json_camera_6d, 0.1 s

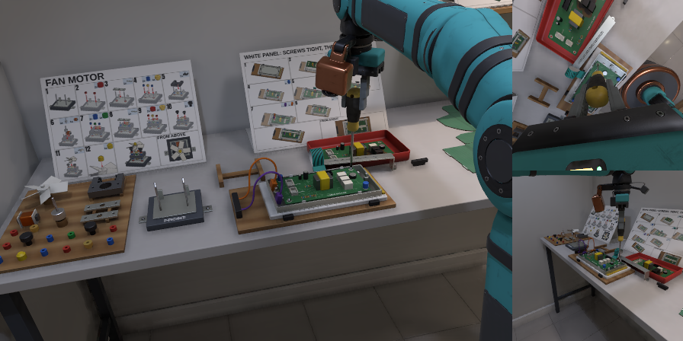R 222 -154 935, 9 85 52, 84 22 -49, 31. Camera 566, -8 -86 -50
{"arm": {"position": [0.222, -0.154, 0.935], "rotation": [0.532, -0.482, 0.696, 0.842, 0.217, -0.493], "gripper": 0.031}}

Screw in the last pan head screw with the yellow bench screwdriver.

{"arm": {"position": [0.221, -0.151, 0.937], "rotation": [0.836, -0.352, 0.421, 0.540, 0.389, -0.747], "gripper": 0.000}}
